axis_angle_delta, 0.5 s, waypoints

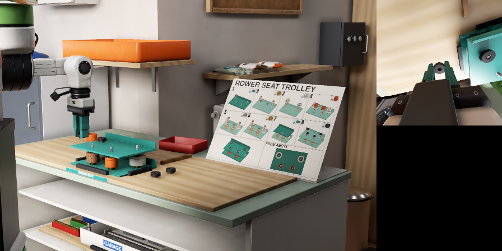R 832 -127 88, -1 0 -100, -81 -59 0, 27. Base. Camera -1092 -309 449, 98 -9 -17, -9 -100 0

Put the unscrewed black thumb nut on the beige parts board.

position: 0.1 0.0 -5.9; rotation: 0.00 -0.01 -1.00 24.2; gripper: 4.0
